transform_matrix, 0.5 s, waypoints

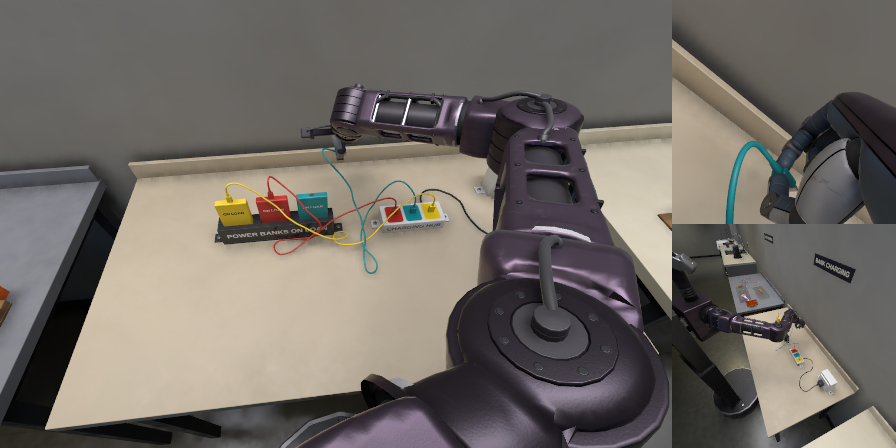R 550 -402 148, 3 -1 -100, 83 -56 3, 0, tips 15 28 90, 16 43 91, 5 38 53, -8 36 47, -18 35 42. Base. Head -38 53. Camera 109 -49 628, 48 -37 -80, -62 -79 0
matrix: 0.562 0.826 0.028 0.550 0.827 -0.562 -0.014 -0.402 0.004 0.031 -1.000 0.148; gripper: 0.000; thumb: 0.015 0.028 0.090; index: 0.016 0.043 0.091; middle: 0.005 0.038 0.053; ring: -0.008 0.036 0.047; little: -0.018 0.035 0.042
base: 0.000 0.000 0.000
head: -0.665 0.921

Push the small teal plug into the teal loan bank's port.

matrix: 0.588 0.774 0.234 0.516 0.721 -0.633 0.283 -0.385 0.368 0.002 -0.930 0.178; thumb: 0.015 0.037 0.085; index: 0.018 0.032 0.083; middle: 0.005 0.037 0.052; ring: -0.008 0.036 0.046; little: -0.018 0.035 0.043
head: -0.666 0.921
